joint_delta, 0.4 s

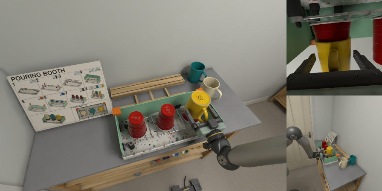R joints 79 44 33 131 0 -80 -22, 411 -465 139, 59 -81 0, 81 59 1, 100. Torso joints 520. Base. Camera 525 -54 682, 22 -58 -78, -94 -35 -1

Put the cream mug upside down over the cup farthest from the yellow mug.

R544379544606534510524500
